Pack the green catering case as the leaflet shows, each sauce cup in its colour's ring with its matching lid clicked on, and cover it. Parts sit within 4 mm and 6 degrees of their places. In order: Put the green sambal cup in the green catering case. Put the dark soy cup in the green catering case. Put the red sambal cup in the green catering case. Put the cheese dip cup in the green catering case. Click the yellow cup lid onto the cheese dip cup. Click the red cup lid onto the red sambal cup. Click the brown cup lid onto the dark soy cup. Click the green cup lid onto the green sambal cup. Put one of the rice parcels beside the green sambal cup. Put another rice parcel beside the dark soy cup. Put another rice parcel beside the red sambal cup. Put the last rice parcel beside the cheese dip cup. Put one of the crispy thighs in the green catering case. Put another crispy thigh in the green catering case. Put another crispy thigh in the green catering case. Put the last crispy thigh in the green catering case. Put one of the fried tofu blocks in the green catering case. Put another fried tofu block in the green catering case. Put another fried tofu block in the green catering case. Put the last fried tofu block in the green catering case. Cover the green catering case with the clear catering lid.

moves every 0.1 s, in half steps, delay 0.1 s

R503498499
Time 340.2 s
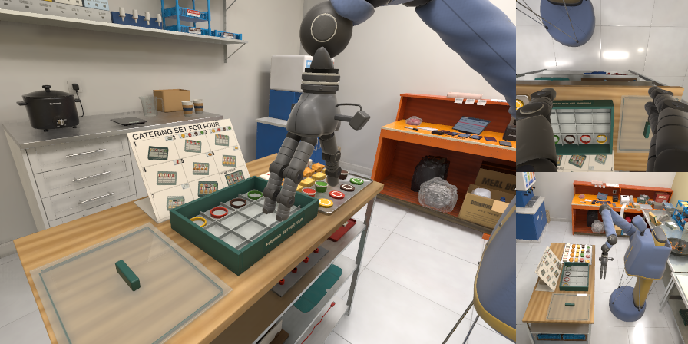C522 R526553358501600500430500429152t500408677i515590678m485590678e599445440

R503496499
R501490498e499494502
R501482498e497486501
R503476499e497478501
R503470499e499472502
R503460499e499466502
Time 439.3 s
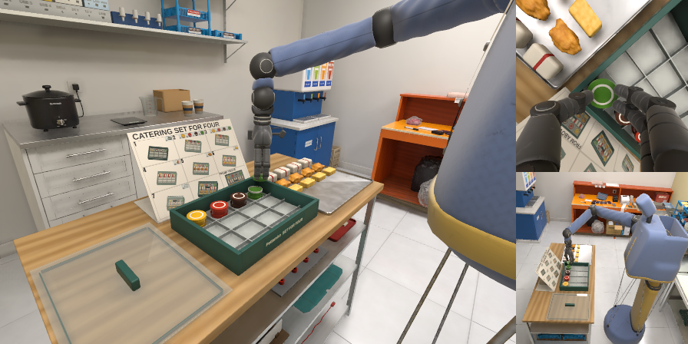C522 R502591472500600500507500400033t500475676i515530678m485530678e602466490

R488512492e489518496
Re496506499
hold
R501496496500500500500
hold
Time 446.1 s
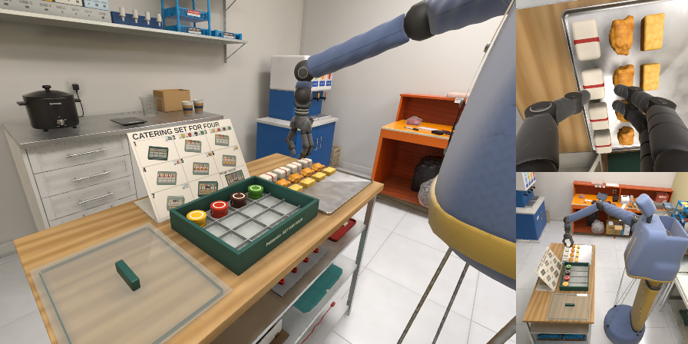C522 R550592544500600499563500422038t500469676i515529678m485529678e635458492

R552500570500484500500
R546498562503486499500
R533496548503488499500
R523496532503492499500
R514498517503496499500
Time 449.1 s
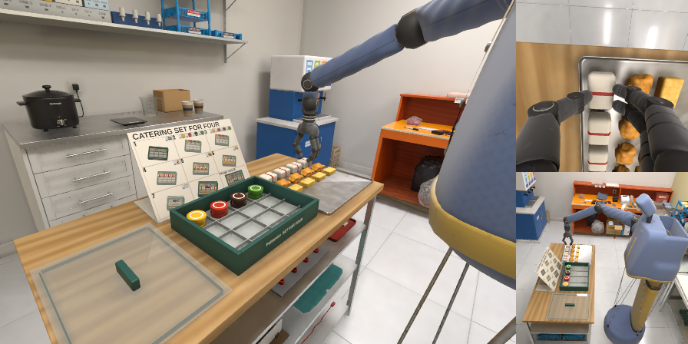C522 R562603563500600500574500433032t500473676i515526679m485530678e629464492

Rt500500501i500494500
Rt500499500i500493499
Ri500492499
Rt500503499i500497499m500499500
Rt500508498i500495498m500496499
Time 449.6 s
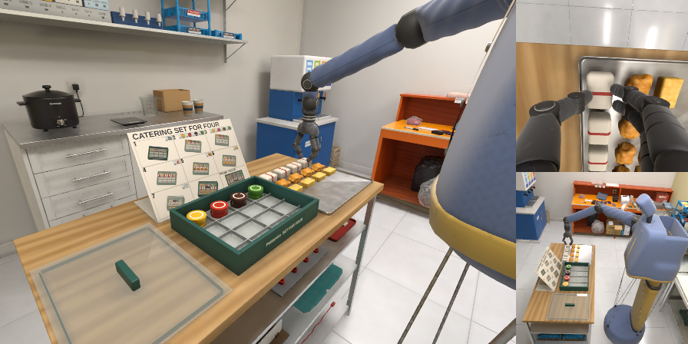C522 R562603563501600500574500433031t500472677i515523679m485530678e629464492

Rt500513496i500492497m500492498
Rt500515495i500489496m500491497
Rm500494498
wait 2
R501498496
R501494496
R502490494
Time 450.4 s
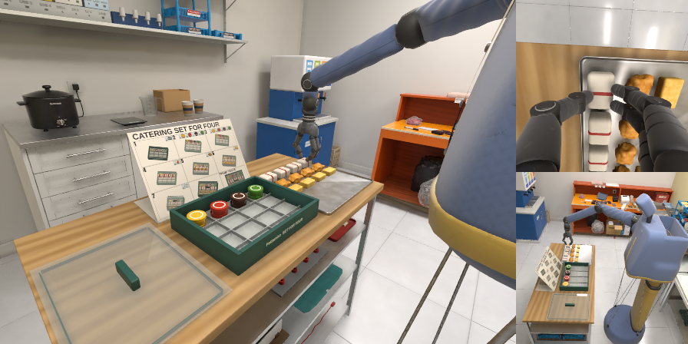C522 R562603563500600500574500433028t500474677i515524679m485526677e629464492

R501482496
R501468496
R500452494e497480501
R499434491e501468503
R495420484500498500500
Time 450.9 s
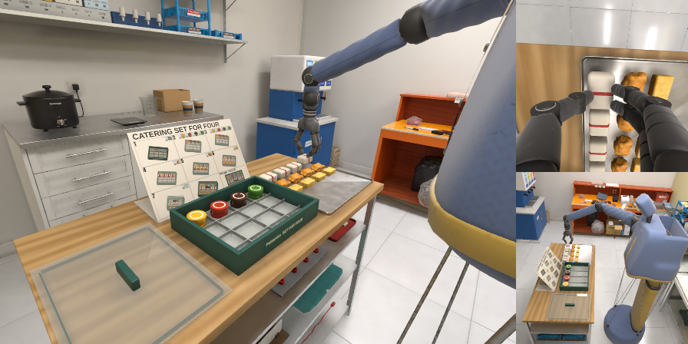C522 R562593562500600500574500433028t500474677i515525679m485526677e633458492

R480428456
R467444429
R463468411
R458488405
R457498403
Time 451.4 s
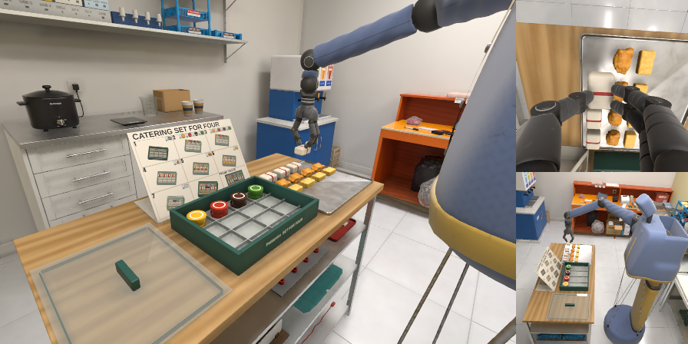C522 R553581544500600501575500433028t500474677i515525679m485526677e640452492

R457498403e491500501
R459496404e491500503
R457496403497498501500e487502502
R459496404
R457496403
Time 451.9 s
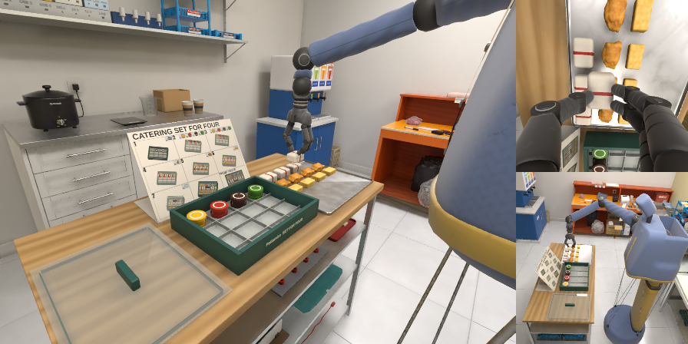C522 R543581520500600501575500434028t500474677i515525679m485526677e639451492

R457496403
R459498404
R459498404
R457496403e458500502
R457496403
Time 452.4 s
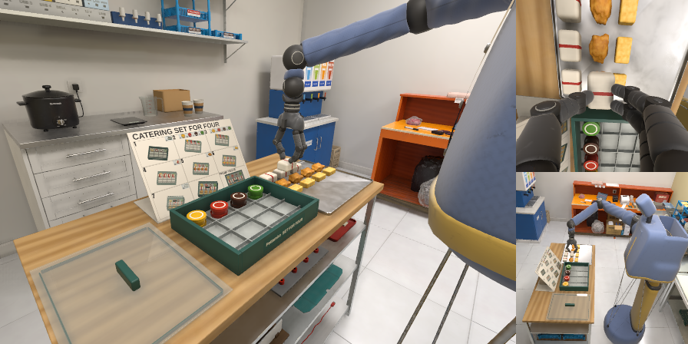C522 R531581494500600500575500434028t500474677i515525679m485526677e632453492

R459494404
R459496404
R458498405500498500500
R462500413e444508497
R467504425e447508496
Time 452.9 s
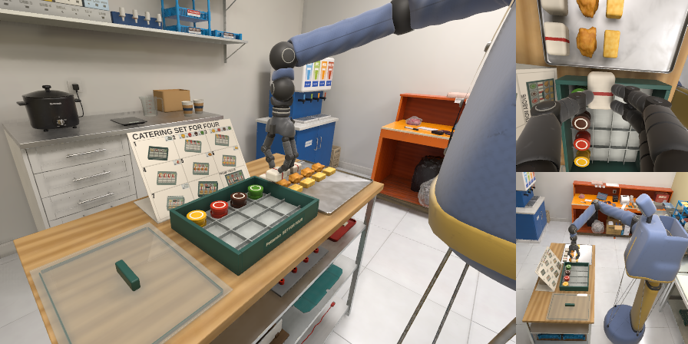C522 R518582466500600501575500434028t500474677i515525679m485526677e614454492

R478512449e463512497
R488520471
R496512486
hold
hold
